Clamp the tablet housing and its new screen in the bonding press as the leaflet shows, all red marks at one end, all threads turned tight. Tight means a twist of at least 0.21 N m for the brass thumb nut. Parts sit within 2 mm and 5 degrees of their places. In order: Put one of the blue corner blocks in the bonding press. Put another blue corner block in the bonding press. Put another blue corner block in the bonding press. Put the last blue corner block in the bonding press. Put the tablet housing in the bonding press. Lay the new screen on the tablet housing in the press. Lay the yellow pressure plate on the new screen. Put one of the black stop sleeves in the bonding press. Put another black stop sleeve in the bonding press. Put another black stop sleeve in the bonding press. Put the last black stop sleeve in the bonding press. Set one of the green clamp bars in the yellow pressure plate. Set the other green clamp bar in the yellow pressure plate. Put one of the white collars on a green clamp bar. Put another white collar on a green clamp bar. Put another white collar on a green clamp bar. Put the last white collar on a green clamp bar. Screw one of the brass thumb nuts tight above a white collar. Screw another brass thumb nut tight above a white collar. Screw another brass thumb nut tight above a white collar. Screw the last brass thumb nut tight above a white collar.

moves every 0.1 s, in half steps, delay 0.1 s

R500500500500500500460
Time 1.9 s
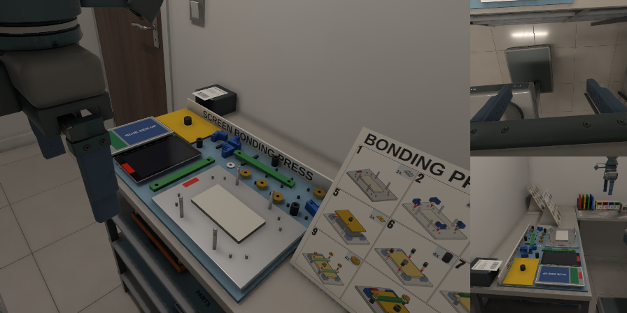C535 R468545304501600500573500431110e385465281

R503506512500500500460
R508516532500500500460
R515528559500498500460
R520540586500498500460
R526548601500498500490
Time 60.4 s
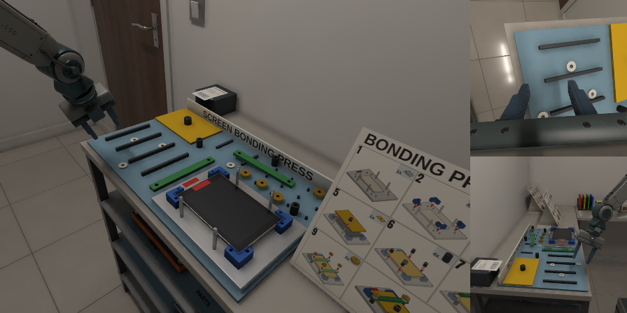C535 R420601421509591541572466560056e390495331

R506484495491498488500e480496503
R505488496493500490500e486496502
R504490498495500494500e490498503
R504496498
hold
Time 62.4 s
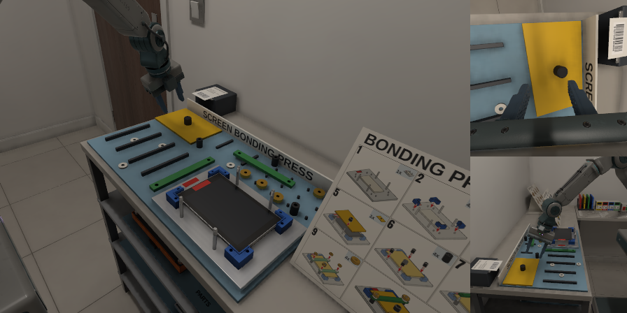C535 R462598460517593533569465564056e422494371

B536500499
B524500500
B512500500
hold
hold
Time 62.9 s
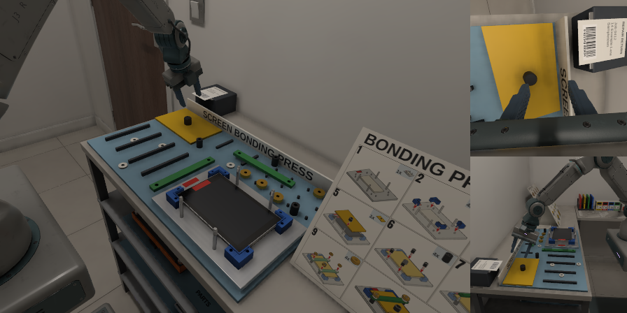C535 R472598471517593533569465564056e434494383

hold
hold
R500504500496500502481
R495520496481500508500
R490538493466500519500
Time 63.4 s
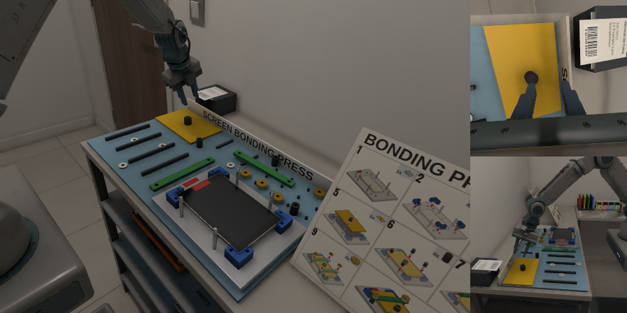C535 R471598470516594530569467565037e434494383

R492548491457500523500
R493544490459500521500
R492526494475500513500
R497508498491500506500
hold
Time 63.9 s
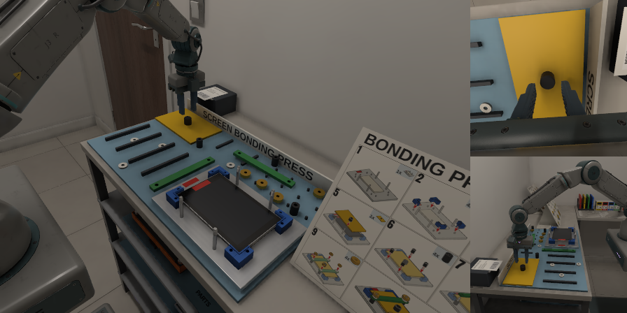C535 R469608469500600501572500570037e441510394

hold
R500520500
R500540497501500498500
R500550497
R500544500
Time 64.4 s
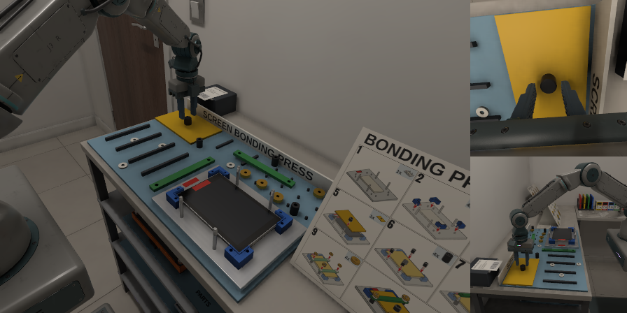C535 R469613468500600501572499570037e441512395

R500526500
hold
hold
hold
R500500500500500500463
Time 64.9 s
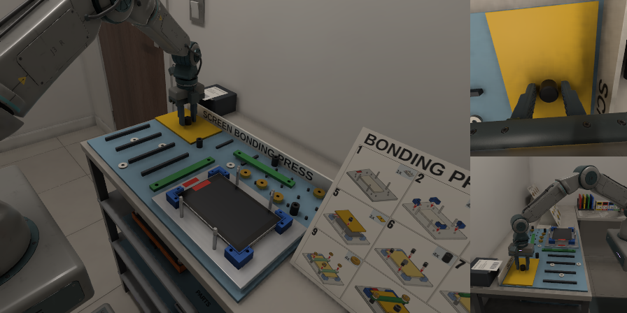C535 R469618468500600501572499570037e442515396

hold
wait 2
R500496500
R500476500
R500452500
R502430494
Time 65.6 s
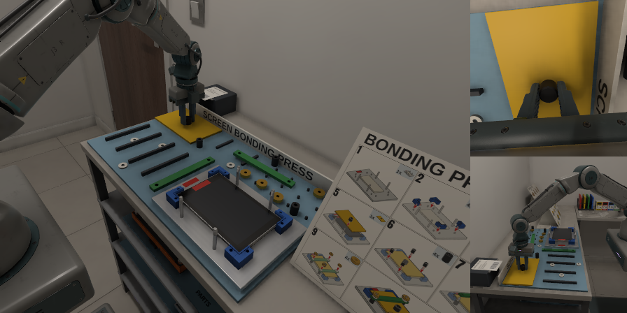C535 R469617468500600501572499570025e442514396

R506420485
R517436455
R528462423
R538478401
R541484390
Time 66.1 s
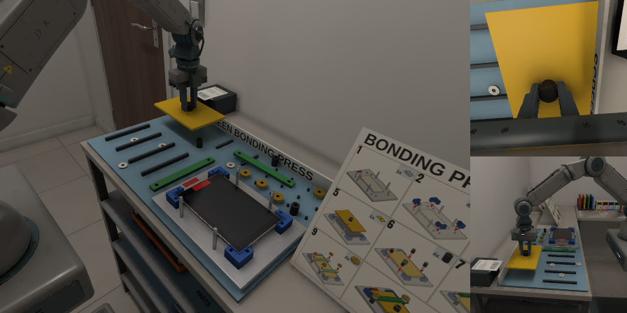C535 R472601459500600501572499570025e442501386

R540488387
R540490387e507452440
R540488387e505458441
R540488387
R541490386
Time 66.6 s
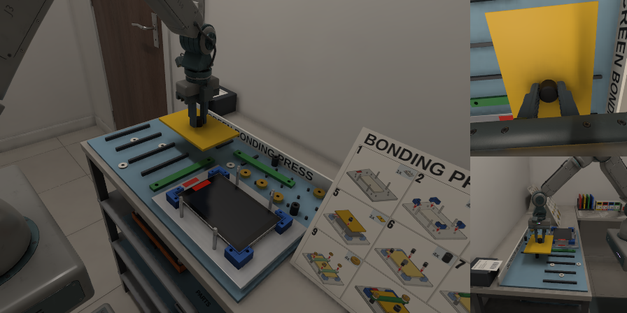C535 R483598428500600501572499570025e445486369

R540492387499500502500
R539494389
R539498389
R542498389
R542498389
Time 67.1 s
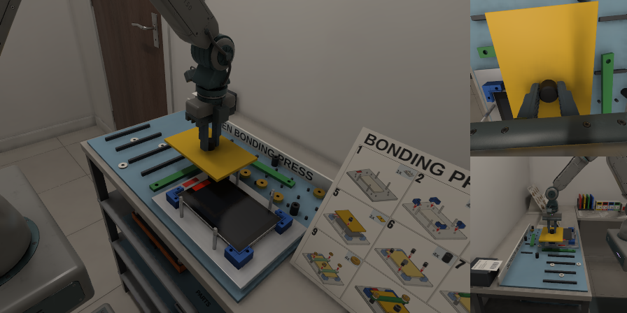C535 R494597397500600501571499570025e447478352

R541500390
R537500395
R527500418
R519502444
R511502473
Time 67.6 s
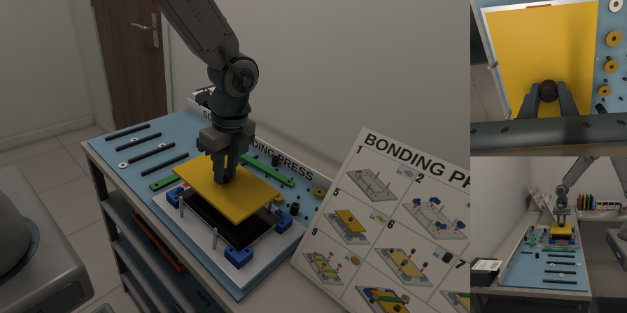C535 R504597369500600501572500570025e450475339

hold
hold
hold
R502512501
R503528500
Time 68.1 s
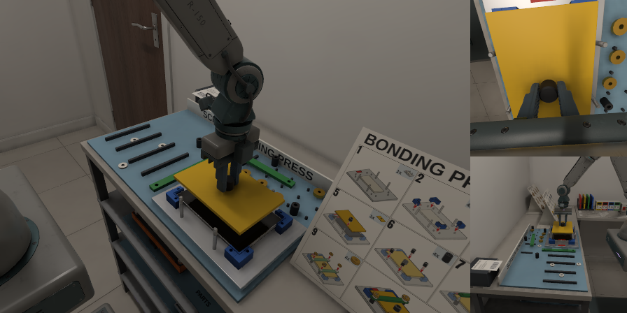C535 R505598366500600500572500570025e451475338

R503538500
R503538500
R503530500
R500522500
R500516500
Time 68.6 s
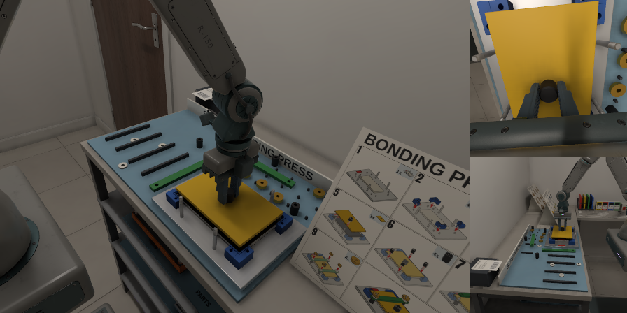C535 R506607366500600500572500570025e457479341

R500512500
hold
hold
hold
R500500500500500500510
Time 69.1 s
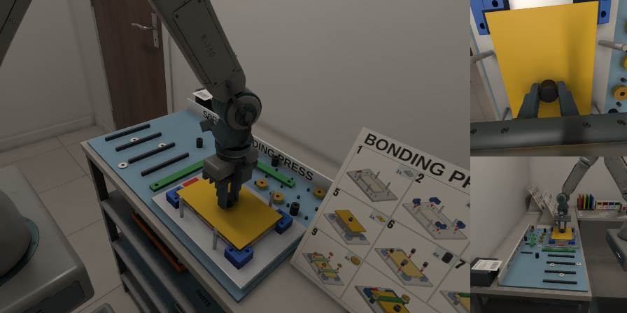C535 R506610366500600500572500570025e459481342

R500500500500500500508
hold
hold
R500496500
R499474502500502500500
R496454509500508500500
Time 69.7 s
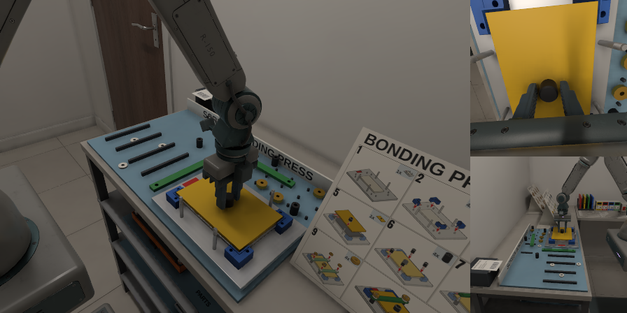C535 R506609366500600500572500570033e458481342

R484458541500526500500e463484519
R475478576500548500500
R466498605500564500500
R462510617500574500500
R458514621500578500500
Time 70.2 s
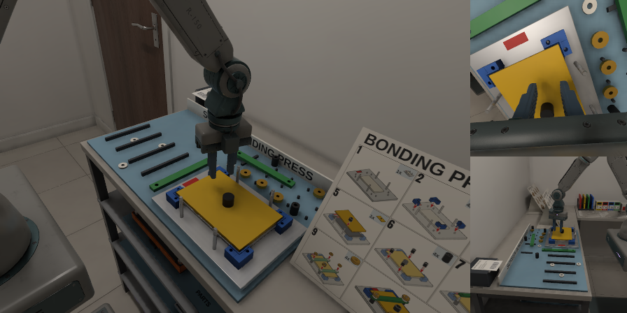C535 R500602384500600501593499536033e450478349

R459516624500578500500
R459516624500578500500
R460516623500578500500
R458514621500578500500
R460514615500576500500e456548577
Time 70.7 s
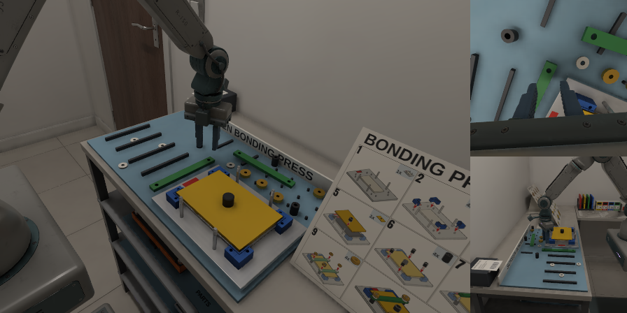C535 R489607418500600500593500464033e442487372

R469512594501560498500e463542562
R478508569503542500500e474532541
R490502533502524501500e487516520
R498500509e498504506
R500500500
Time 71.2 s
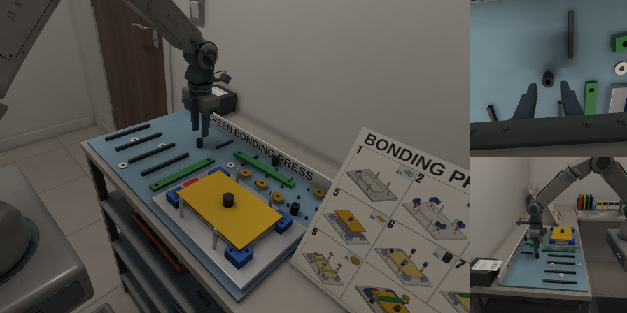C535 R483609437500600500571500429033e434497386

hold
hold
hold
R500516500
R497530500501498498500
R497536500
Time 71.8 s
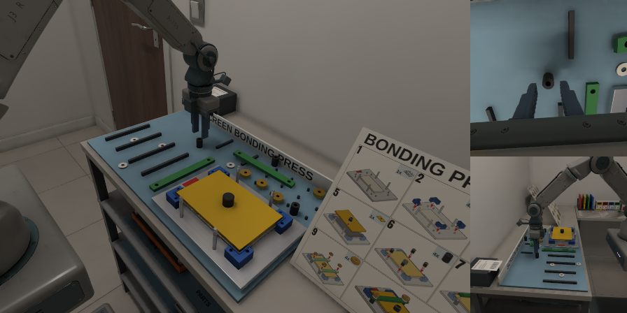C535 R483611437500600500571500430033e434497387

R498528499
R501518498
hold
hold
hold
R500500500500500500467
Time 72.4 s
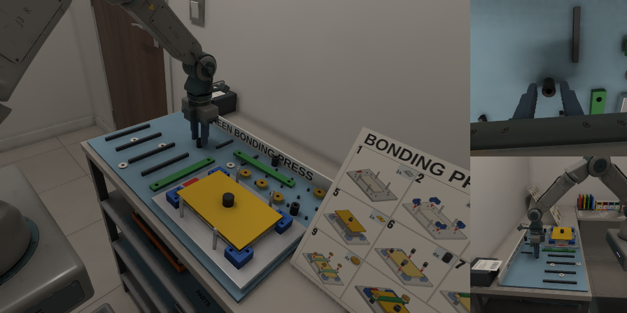C535 R483616437501600501571500430033e435500389

hold
hold
hold
R499486494
R500462487
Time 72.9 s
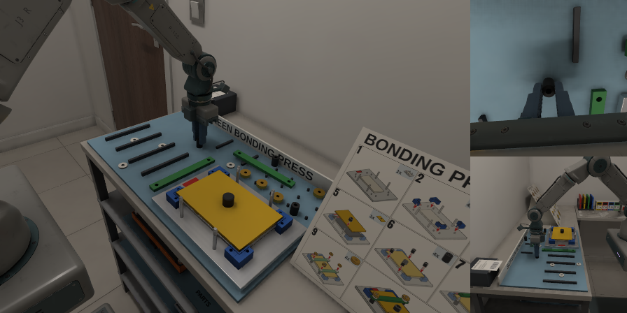C535 R483616437501600501571500430018e435500389

R499450462
R501454423500502500500
R501462393
R499468379
R497472375
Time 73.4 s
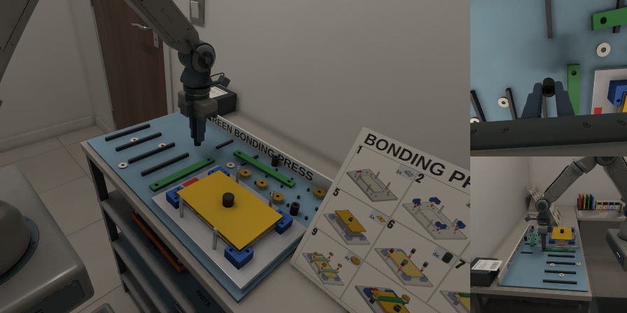C535 R482606422501600501571500429018e433488377

R499472372
R499472372499502502500
R498472373
R500472374
R500472374
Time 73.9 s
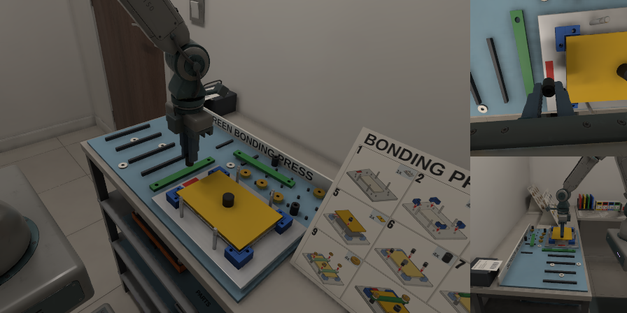C535 R482598387501600501570501429018e432474355

R499474389
R500480417
R500490450497502500500
R500496480
hold
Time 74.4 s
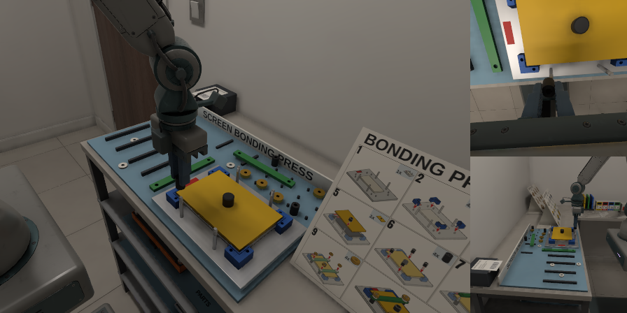C535 R481592361500600501570500428018e428467338

hold
R502500501
R502510501
R502526501
R503532500
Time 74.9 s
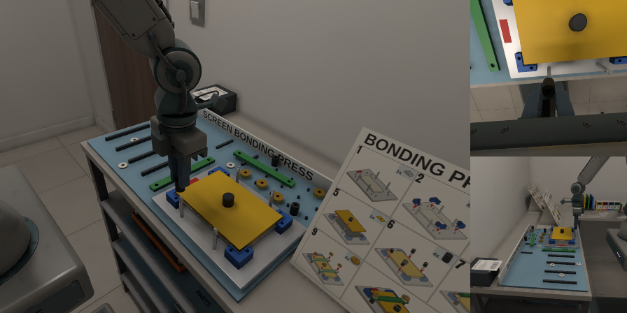C535 R481594361500600500570500428018e428467339

R502526501
R500526500501500498500
R500536500
R500546500e529520535
R500552500
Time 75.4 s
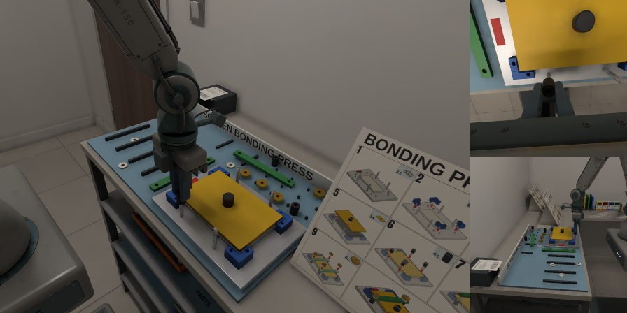C535 R482603361501600500570500428018e434470345

R502548501
R502538501
R502524501
hold
hold
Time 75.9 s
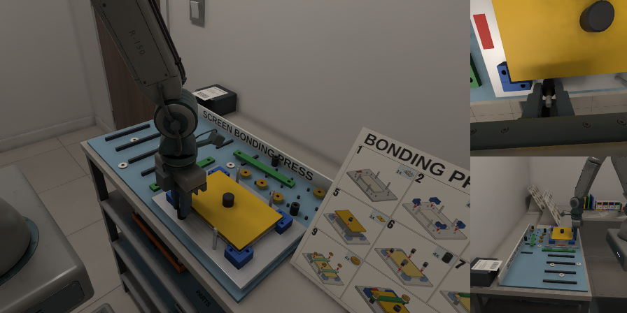C535 R482613361501600500570500428018e442476351

R502500501500500500510
hold
hold
hold
R500496500
R503476500
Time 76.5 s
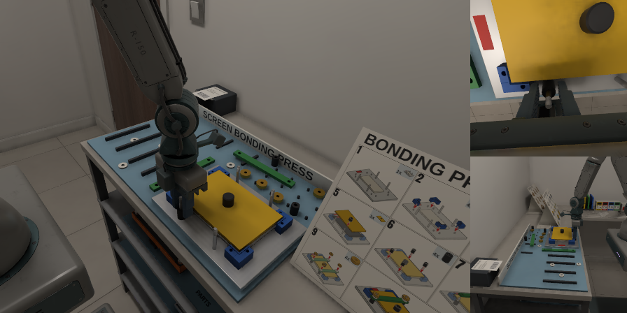C535 R482613361501600500570500428028e442476352

R512454501
R540442507
R575446514500502500500
R604466519500504500500
R618488519499504502500
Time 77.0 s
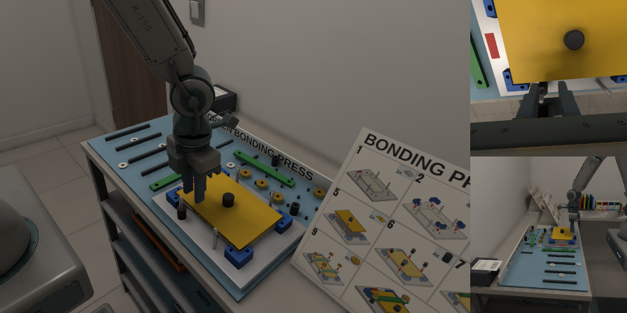C535 R491601362501600501569500428028e438473348

R624498521500504500500
R626500523500504500500
R626500523500504500500
R623502523501504498500e571562529
R611514519501504498500
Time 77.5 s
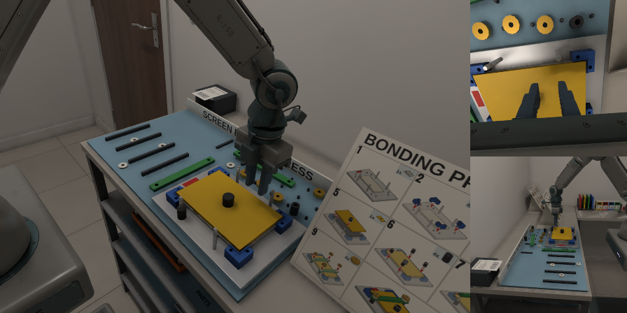C535 R524600368500600500567500425028e457485356

R591526516
R563540513
R538544506
R516530502
hold
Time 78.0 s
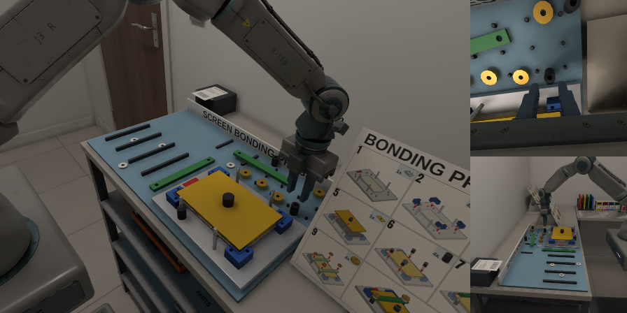C535 R546608371500600500565500424028e472501361

hold
hold
R502500501500502500500
hold
R500508500500500500503
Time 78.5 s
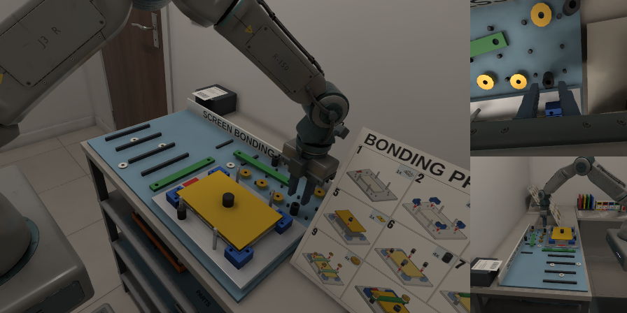C535 R546609372500600500565500424028e473502361

R497522500
R497532500500502500500
R498534499
R500526497
hold
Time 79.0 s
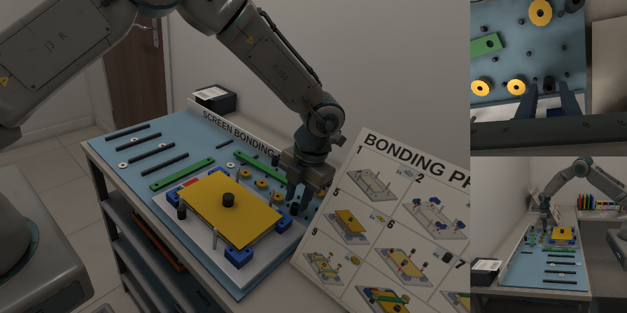C535 R546615372500600500564500423031e475505362

hold
hold
hold
R500500500500500500469
hold
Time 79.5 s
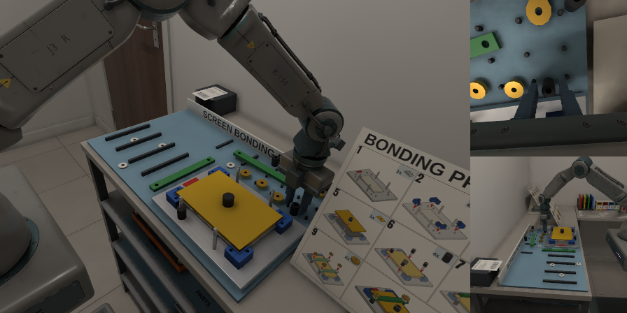C535 R546616371500600500564500423030e475506362

hold
hold
R500496500
R500476500
R500452500
R497430500
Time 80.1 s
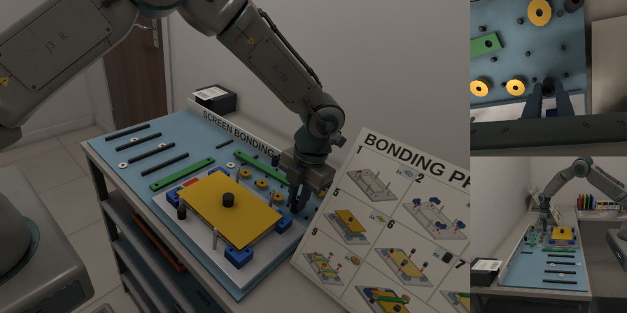C535 R546613372500600500564500423018e475505362

R490420500500498500500
R464424498500494500500
R438438496500492500500
R434458495500490500500e442448491
R446476495499492502500
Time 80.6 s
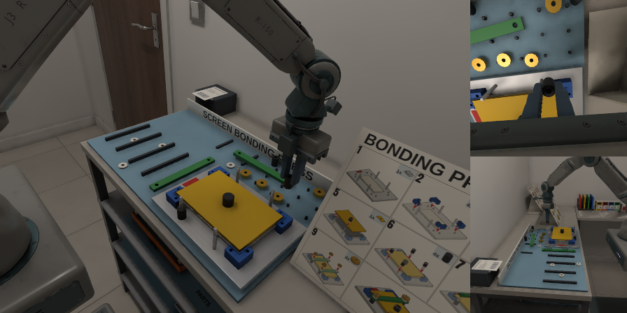C535 R537594371501600501568500426018e464491358

R470490497499496502500
hold
hold
hold
R499516502
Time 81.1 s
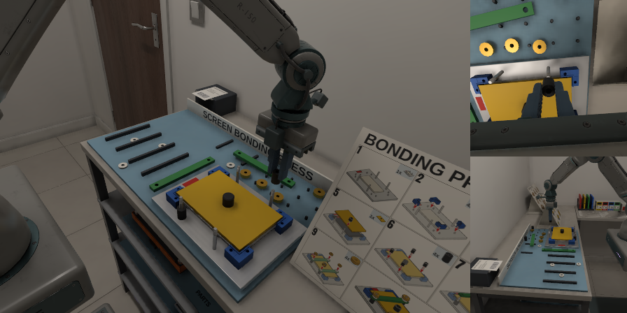C535 R531592370501600500570500428018e458486357

R499532502
R502534501
R502526501
R500530500
R500540500
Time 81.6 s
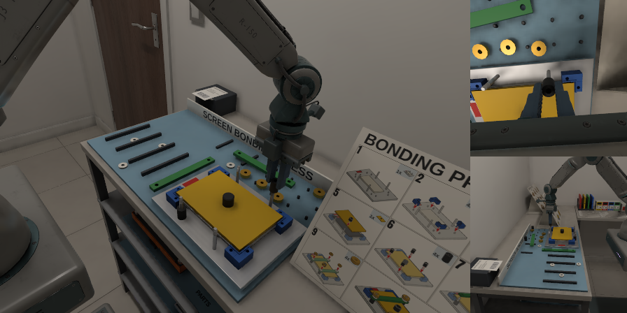C535 R531599371500600500570500428018e460489358

R500550500
R500552500
R502544501
R502532501
R502516501
